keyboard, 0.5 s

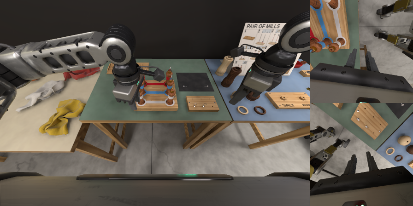R 290 294 228, 0 100 0, 64 0 77, 30. L -72 315 220, 0 100 0, -25 0 -97, 28. Base. Head 0 55. Camera 490, 0 82 57, 100 0 0

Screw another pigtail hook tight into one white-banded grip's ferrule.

R> a3 f11 w8 q5 x6 L> d11 f6 w6 i1 q4 l5 z22
